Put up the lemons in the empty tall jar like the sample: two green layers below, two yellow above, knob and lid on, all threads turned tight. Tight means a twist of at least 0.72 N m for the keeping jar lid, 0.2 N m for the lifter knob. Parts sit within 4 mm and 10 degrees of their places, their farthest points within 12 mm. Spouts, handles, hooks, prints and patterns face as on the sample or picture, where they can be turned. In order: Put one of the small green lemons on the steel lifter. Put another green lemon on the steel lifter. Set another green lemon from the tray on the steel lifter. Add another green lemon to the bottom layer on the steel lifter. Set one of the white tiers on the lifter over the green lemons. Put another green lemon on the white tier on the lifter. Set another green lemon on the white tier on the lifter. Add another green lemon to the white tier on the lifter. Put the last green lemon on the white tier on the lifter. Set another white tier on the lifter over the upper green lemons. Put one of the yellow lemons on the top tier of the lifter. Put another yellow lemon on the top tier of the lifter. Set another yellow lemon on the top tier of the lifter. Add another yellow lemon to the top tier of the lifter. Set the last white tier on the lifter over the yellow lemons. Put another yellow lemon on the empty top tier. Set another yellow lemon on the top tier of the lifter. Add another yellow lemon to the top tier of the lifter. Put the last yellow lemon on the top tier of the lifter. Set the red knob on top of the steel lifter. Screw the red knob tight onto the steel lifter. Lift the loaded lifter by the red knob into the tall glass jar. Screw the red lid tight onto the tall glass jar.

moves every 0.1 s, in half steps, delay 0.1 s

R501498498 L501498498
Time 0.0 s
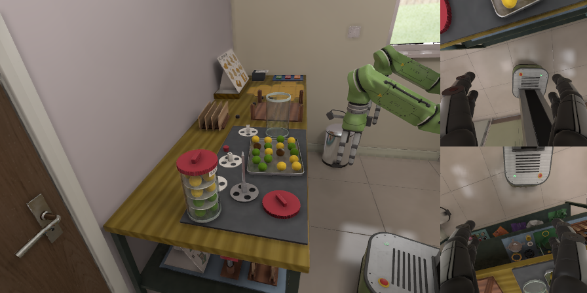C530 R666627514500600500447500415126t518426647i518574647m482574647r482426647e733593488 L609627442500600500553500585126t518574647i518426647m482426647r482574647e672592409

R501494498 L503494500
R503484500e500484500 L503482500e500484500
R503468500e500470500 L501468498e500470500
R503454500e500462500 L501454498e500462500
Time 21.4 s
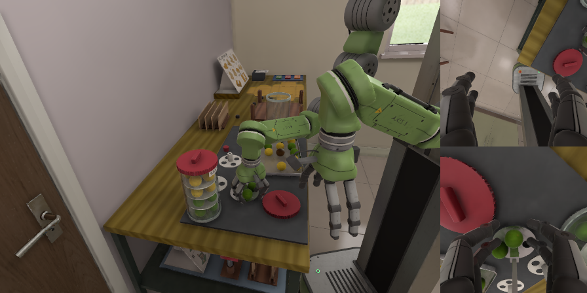C530 R517651418497599512404500472046t518469647i518531646m482531647r482469646e587592449 L552603351500600500487500599126t518574647i518426647m482426647r482574647e622568366

R512452492500496500500
R522466502500490500500
R538482524501476498500
R556490549501458498500
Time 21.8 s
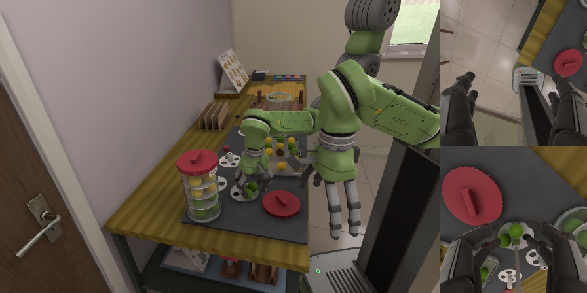C530 R521642417495599511406500466046t518469647i518531646m482531647r482469646e588591448 L552603351500600500487500599126t518574647i518426647m482426647r482574647e622568366

R561496574501446496500
R552500590502438494500
R537502596501436493500
R519502596501440493500
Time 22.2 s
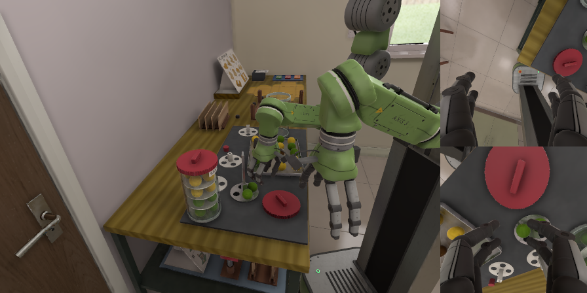C530 R532641433494599510428502430046t518469647i518531646m482531647r482469646e603595458 L552602351500600500487500599126t518574647i518426647m482426647r482574647e622568366

R507502594501444493500
R501500592498446493500
R498500592498450493500
R500500594498454493500
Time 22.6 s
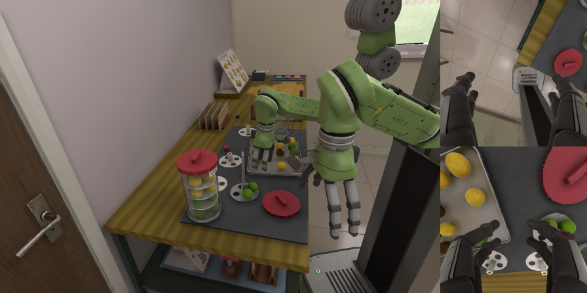C530 R533641454496600505463503407046t518469647i518531646m482531647r482469646e610594464 L552603351500600500487500599126t518574647i518426647m482426647r482574647e622568366

R503500593497454495500
R504502592497456495500
R507508579498462496500
R508516556500472497500
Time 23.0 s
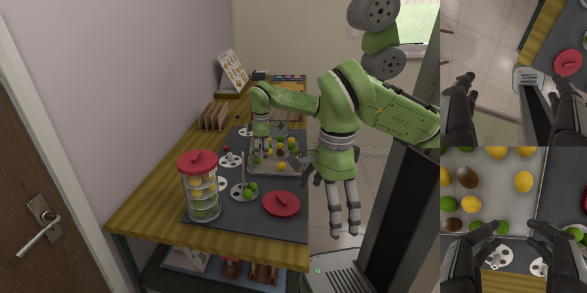C530 R534642474499600501496501400046t518469647i518531646m482531647r482469646e610593466 L552602351500600500487500599126t518574647i518426647m482426647r482574647e622568366

R507514532498484499500
R505506512500494500500
hold
hold
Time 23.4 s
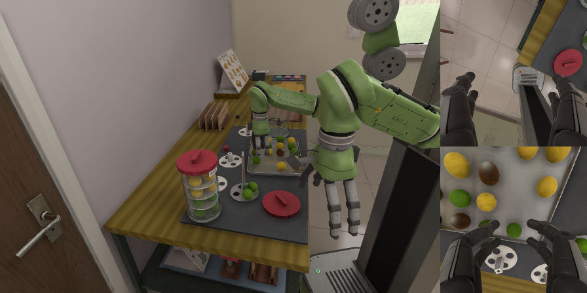C530 R535644480500600499507499400046t518469647i518531646m482531647r482469646e610592467 L552603351500600500487500599126t518574647i518426647m482426647r482574647e622568366

hold
R500520500
R500540500
R502544501
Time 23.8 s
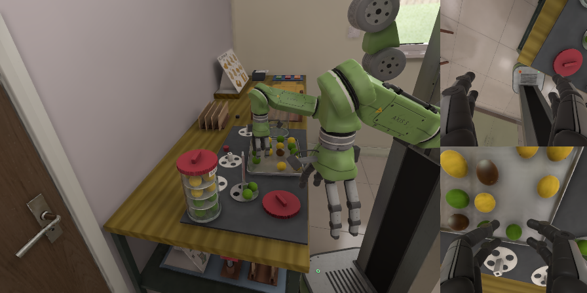C530 R535647479500600500507500400046t518469647i518531646m482531647r482469646e610593467 L552602351500600500487500599126t518574647i518426647m482426647r482574647e622568366

R503538500
R503522500
R503506500
Re497486500
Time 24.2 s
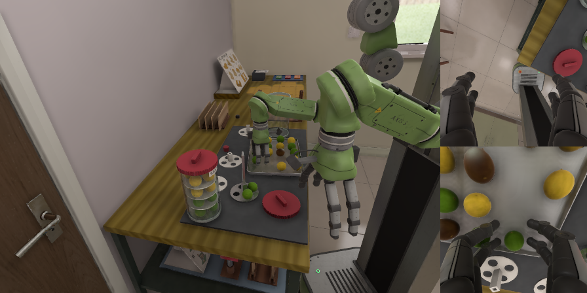C530 R535654480500600500507500400046t518469647i518531646m482531647r482469646e611595467 L552603351500600500487500599126t518574647i518426647m482426647r482574647e622568366

hold
hold
hold
hold
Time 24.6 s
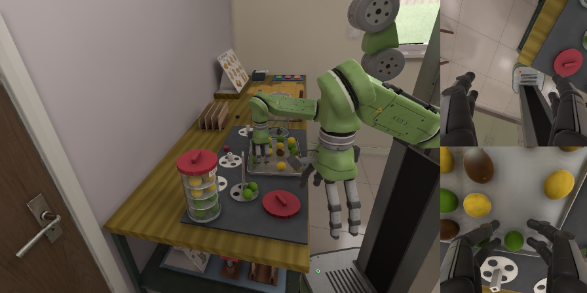C530 R535654479500600500507500400046t518469647i518531646m482531647r482469646e611594467 L552602351500600500487500599126t518574647i518426647m482426647r482574647e622568366

hold
R503500500t500503500i500497500m500497500r500503500
Rt500509500i500492500m500491500r500509500
Rt500502500i500498500m500497500r500503500
R500500500t500505498i500492498m500492498r500508498
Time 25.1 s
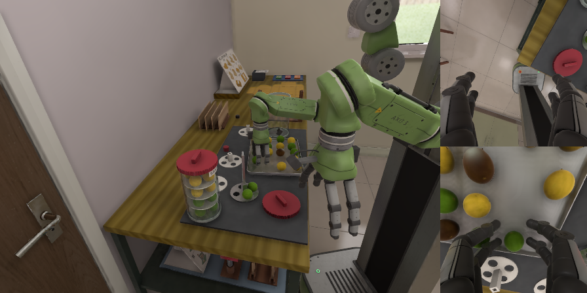C530 R535654479500600500507500400040t518472647i518528646m482529647r482471646e611594467 L552602351500600500487500599126t518574647i518426647m482426647r482574647e622568366

Rt500503500i500497500m500497500r500503500
Ri500496500m500499500r500501500
Rt500503501i500498501m500501500r500499500
Rt500500499i500499500m500496499r500503499
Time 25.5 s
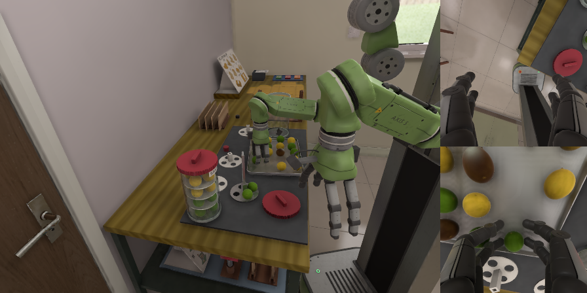C530 R535654479500600500507500400030t518477646i518523646m482526647r482474646e611594467 L552602351500600500487500599126t518574647i518426647m482426647r482574647e622568366

Rt500503499i500494499m500491498r500509498
Rt500504498i500493497m500489497r500511497
R503494500t500505499i500492498m500489498r500511498
R503488500m500489497
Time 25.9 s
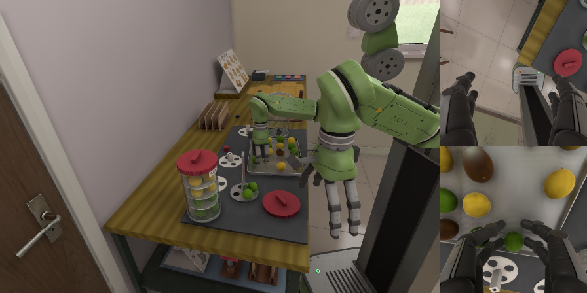C530 R535654479500600500507500400022t518480645i518518645m482525646r482475646e611594467 L552602351500600500487500599126t518574647i518426647m482426647r482574647e622568366

R502472501i500498500
R502456501
R500446497500494500500
R496448492500486500500
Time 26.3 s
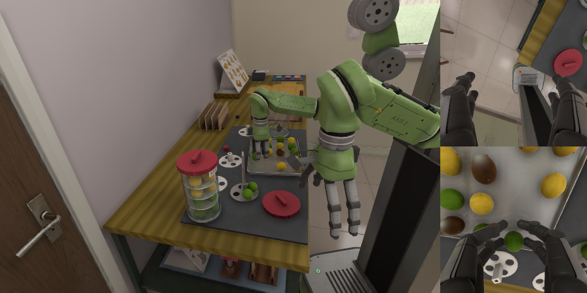C530 R535649480499600500507500400014t518483645i518514644m482524646r482476647e611593467 L552602351500600500487500599126t518574647i518426647m482426647r482574647e622568366

R485464480498468499500
R476482470497448497500
R468494460496434499500
R465500455494428501500
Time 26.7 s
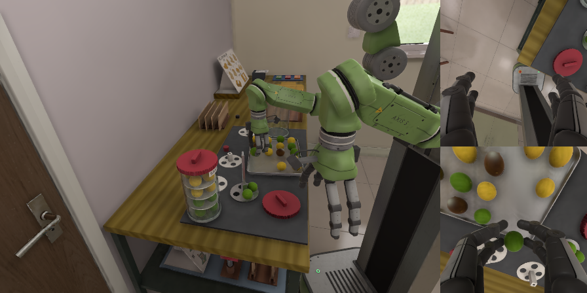C530 R532641475500600499530499405014t518483645i518514644m482524646r482476647e607590467 L552602351500600500487500599126t518574647i518426647m482426647r482574647e622568366

R462502452493426502500
R462500452493426502500
R462498452492424504500e461480494 Le500502500
R463496454493424505500e462478492 Le500504500
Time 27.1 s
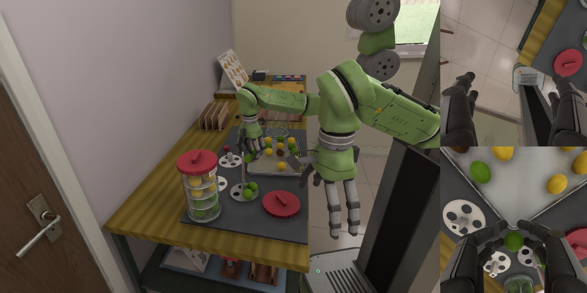C530 R523641465502600495576495436014t518483645i518514644m482524646r482476647e598588466 L552603351500600500487500599126t518574647i518426647m482426647r482574647e622568366

R463496454492426506500
R463494454492426506500
R466496456492428506500
R471502460494436508500
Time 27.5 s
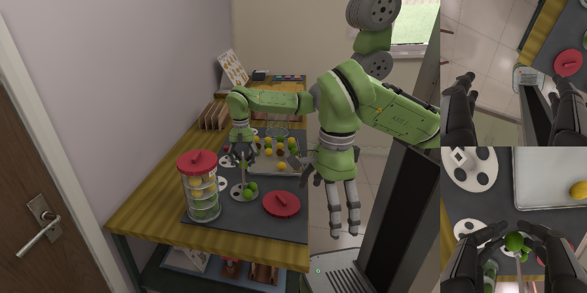C530 R514641454503600491599496488014t518483645i518514644m482524646r482476647e589583464 L552602351500600500487500599126t518574647i518426647m482426647r482574647e622568366

R481514466495454506500
R492528475496472505500
R501540483497486503500
R504546485
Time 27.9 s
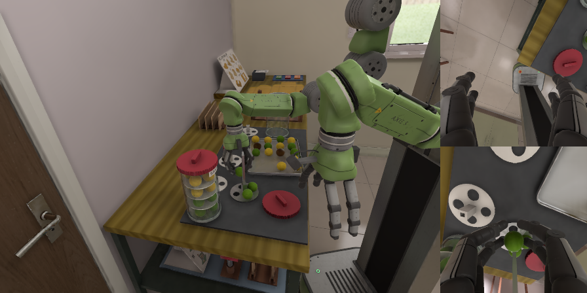C530 R509644447503599489597499525014t518483645i518514644m482524646r482476647e584583462 L552603351500600500487500599126t518574647i518426647m482426647r482574647e622568366

R505544488
R506536489
R505520494
hold
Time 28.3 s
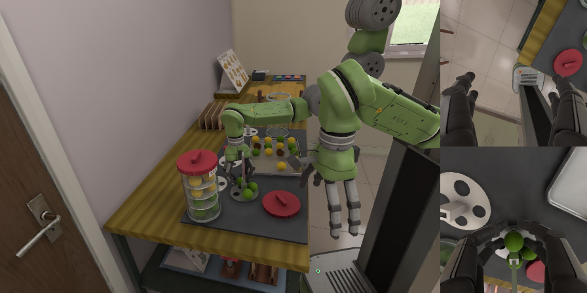C530 R510654444503599488596500527014t518483645i518514644m482524646r482476647e584585461 L552602351500600500487500599126t518574647i518426647m482426647r482574647e622568366

hold
hold
Rt500499500i500502500m500491498r500509497
Rt500493501i500508502m500498499r500503499
Rt500488502i500515502m500505500r500496500
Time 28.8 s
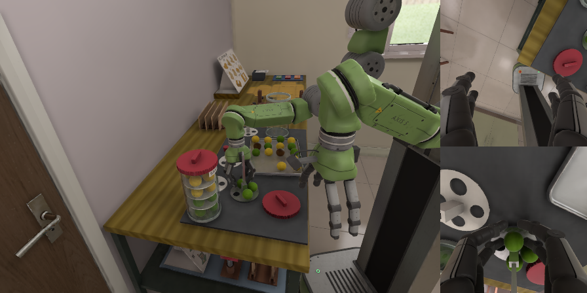C530 R510655444503599488596500527015t518483645i518514644m482524646r482475647e585586461 L552602351500600500487500599126t518574647i518426647m482426647r482574647e622568366

Rt500487501i500515502m500507500r500494500
Rt500491501i500511501m500507500r500493500
Rm500504500r500496500
hold
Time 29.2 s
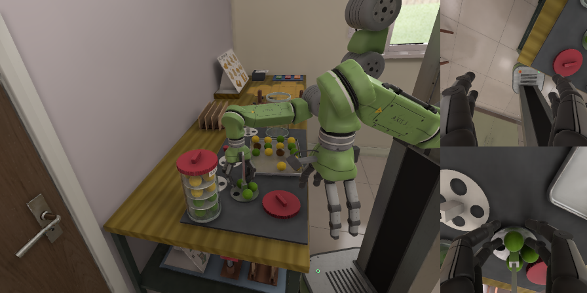C530 R510655444503599488596500527043t518470646i518529646m482530646r482470647e585586461 L552603351500600500487500599126t518574647i518426647m482426647r482574647e622568366

hold
R500490503
R498470509
R498452514
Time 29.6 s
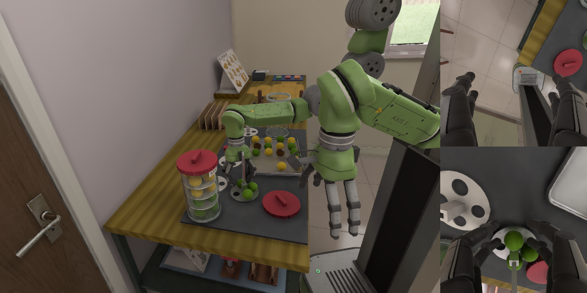C530 R510653444503599488596500527046t518469647i518531646m482531646r482469647e585585461 L552603351500600500487500599126t518574647i518426647m482426647r482574647e622568366

R499442517
R502448523502490501500
R509462533501476506500
R518480547502458510500
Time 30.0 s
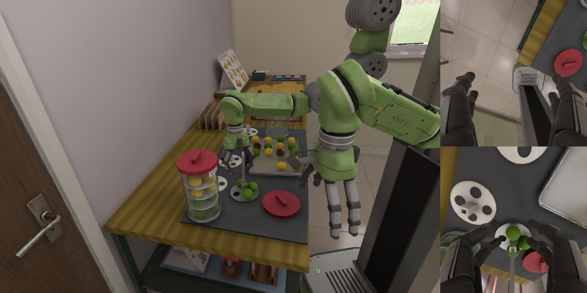C530 R510642449502599489595502532046t518469647i518531646m482531646r482469647e585583463 L552603351500600500487500599126t518574647i518426647m482426647r482574647e622568366

R528492563503442515500
R535500573504434517500
R537502578507430516500
R535502576509428518500
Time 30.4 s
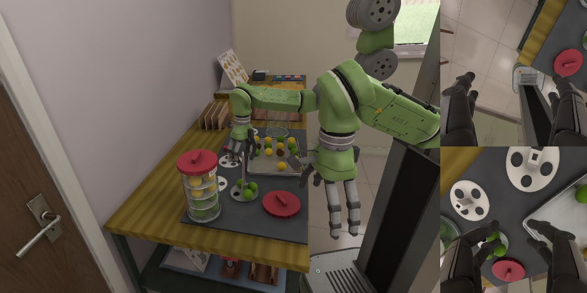C530 R515640463495599490571510569046t518469647i518531646m482531646r482469647e594583466 L552602351500600500487500599126t518574647i518426647m482426647r482574647e622568366

R534500575509430518500
R535498573511432515500
R535498573514432514500
R532498571514434514500
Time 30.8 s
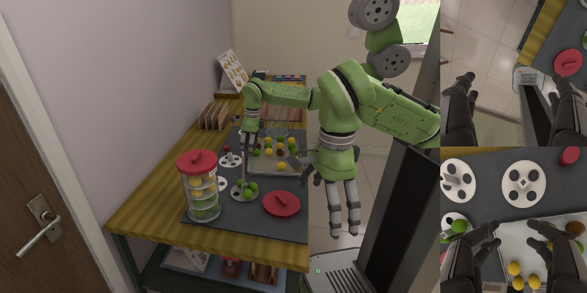C530 R523641480487599493525510596046t518469647i518531646m482531646r482469647e605584468 L552602351500600500487500599126t518574647i518426647m482426647r482574647e622568366

R532498568513438513500
R526506556512448510500
R516516534509462508500
R507518516506478505500
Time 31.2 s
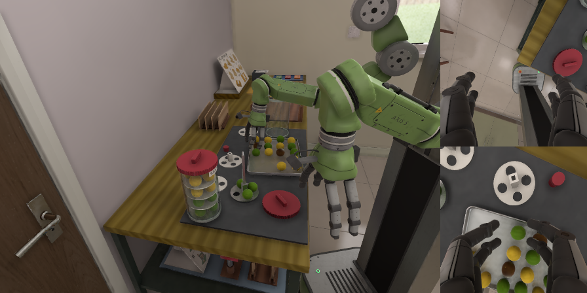C530 R528641493481598494482502598046t518469647i518531646m482531646r482469647e612583468 L552602351500600500487500599126t518574647i518426647m482426647r482574647e622568366

hold
R503502500
hold
hold
R503498500
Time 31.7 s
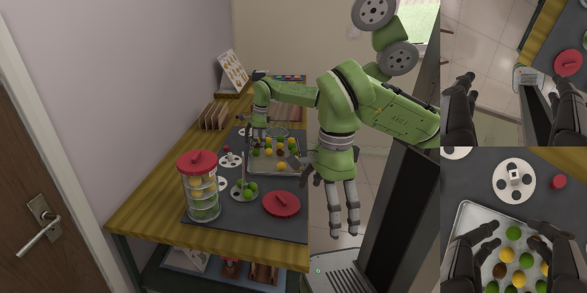C530 R529643494480598495476500597046t518469647i518531646m482531646r482469647e613584468 L552603351500600500487500599126t518574647i518426647m482426647r482574647e622568366

R502502501
R500518500
R498534499
R497540497
R498538499500500500500
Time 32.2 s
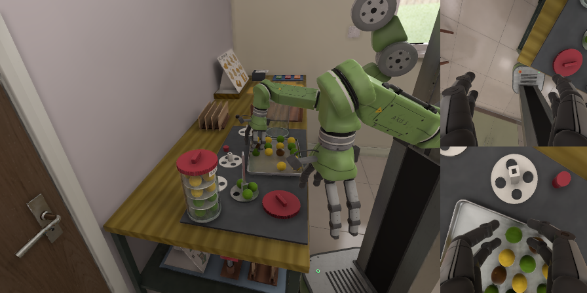C530 R528648494480598495476500597046t518469647i518531646m482531646r482469647e612585468 L552602351500600500487500599126t518574647i518426647m482426647r482574647e622568366

R500522500
R502506501
hold
hold
